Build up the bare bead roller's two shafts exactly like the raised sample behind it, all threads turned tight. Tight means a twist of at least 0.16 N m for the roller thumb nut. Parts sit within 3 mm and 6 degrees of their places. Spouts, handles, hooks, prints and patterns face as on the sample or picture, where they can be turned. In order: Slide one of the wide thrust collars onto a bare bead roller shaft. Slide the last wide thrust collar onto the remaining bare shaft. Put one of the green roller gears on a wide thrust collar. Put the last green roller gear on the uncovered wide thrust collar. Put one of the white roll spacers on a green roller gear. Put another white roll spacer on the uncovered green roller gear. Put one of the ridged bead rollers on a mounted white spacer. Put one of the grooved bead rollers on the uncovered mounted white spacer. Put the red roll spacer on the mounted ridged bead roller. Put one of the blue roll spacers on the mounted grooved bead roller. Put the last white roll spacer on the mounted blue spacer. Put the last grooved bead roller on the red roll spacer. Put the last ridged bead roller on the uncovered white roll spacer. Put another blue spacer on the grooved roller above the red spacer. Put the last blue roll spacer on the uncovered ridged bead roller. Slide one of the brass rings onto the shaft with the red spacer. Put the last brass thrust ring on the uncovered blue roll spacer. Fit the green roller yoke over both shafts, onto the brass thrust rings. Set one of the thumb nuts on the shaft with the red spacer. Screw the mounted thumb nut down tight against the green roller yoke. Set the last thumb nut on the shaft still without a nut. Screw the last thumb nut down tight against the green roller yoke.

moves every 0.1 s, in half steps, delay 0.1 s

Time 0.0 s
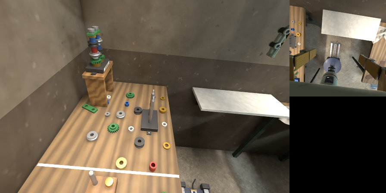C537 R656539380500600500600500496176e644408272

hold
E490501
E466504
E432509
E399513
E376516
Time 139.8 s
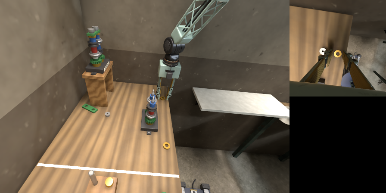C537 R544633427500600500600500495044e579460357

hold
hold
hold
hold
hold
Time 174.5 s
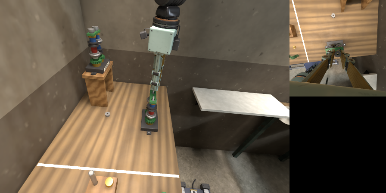C537 R520579373499600502525498597027e580419302

R496504472
R499504490496498500500
hold
hold
R499508502
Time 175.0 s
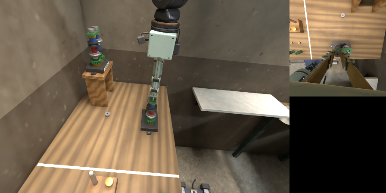C537 R519580367500600500519500598027e580418301

R497516501
R497518501
R498516499
R500516500
R500518500
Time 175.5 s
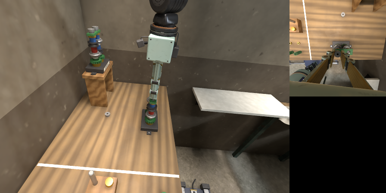C537 R519584367500600500519500598027e578420303

R500510500
hold
hold
R500502500500520500500
R500502500500544500500
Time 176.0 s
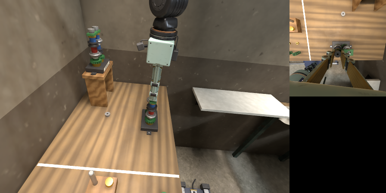C537 R519585367500600500521500598027e578420303

R500502500500564500500
R500502500500576500500
R498502499500582500500
R498502499500582500500
R498502499500582500500
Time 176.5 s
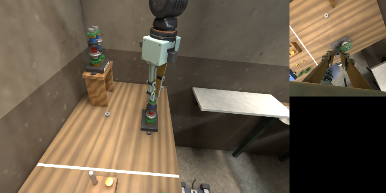C537 R519585367500600500575500566027e577421304

R498502499499582502500
R498502499499584502500
R498502499500584500500
R498502499500582500500
R497502498499582502500
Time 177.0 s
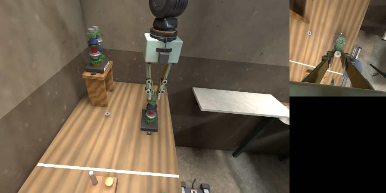C537 R519585368500600500600500495027e577421304

R497502498499582502500
R497502498500582500500
R497502498500582500500
R496502500501582503500
R496502500499584502500
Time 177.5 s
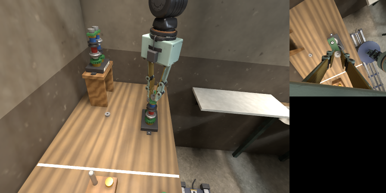C537 R519585367501600500569500428027e577421303

R496502500499584502500
R496502500501582503500
R496502500501582503500
R496502500501582503500
R495502501501582503500
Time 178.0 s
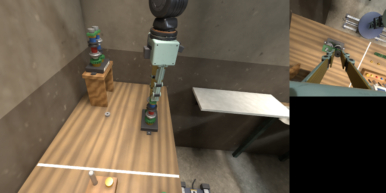C537 R519585367501600500499500400027e577421304

R495502501502580501500
R495502501502570501500
R495502501501556503500
R495502501501532503500
hold
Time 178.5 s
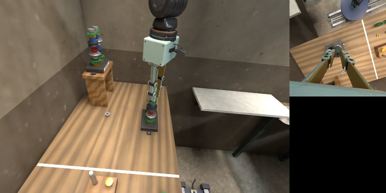C537 R519586367501600500441500419027e577421304

hold
R496502502501500503510
hold
hold
hold
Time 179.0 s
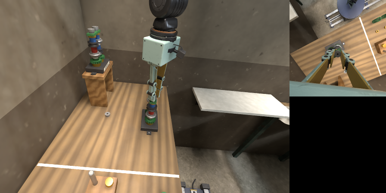C537 R519586367500600500440500420031e577421304

R500500500500500500500
R500500500
R498500499500496500500
R500500500500478500500
R500500500500456500500
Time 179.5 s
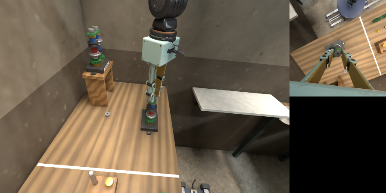C537 R519586367500600500442500418037e577421304

R500500500500436500500
R500500500500424500500
R500500500500418500500
R500500500500416500500
R500500500500416500500
